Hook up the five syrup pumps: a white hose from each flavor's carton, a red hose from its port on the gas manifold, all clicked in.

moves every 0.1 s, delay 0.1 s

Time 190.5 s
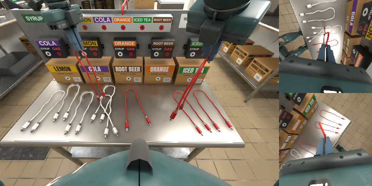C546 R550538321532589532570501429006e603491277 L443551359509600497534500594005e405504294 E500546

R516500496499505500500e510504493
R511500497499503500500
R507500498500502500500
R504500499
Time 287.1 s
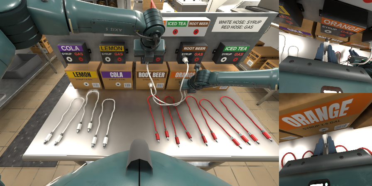C546 R567619378500581559600500500016e609538295 L510571370500584554600500500014e442513309 E500546

R500499507
R500499505501500500500
hold
hold
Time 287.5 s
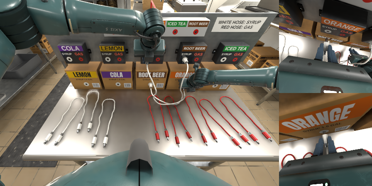C546 R567619379500581559600500500016e608538296 L510571370500584554600500500014e442513310 E500546

hold
R500499507
R500499509502500500500e495498504
R500499512
R500499514502500500500
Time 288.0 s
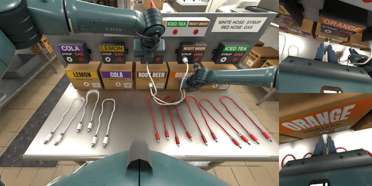C546 R567619380500581559600500500016e607538297 L510571370500584554600500500014e442513310 E500546

R500499515503500500500
R500498516
R500498516
hold
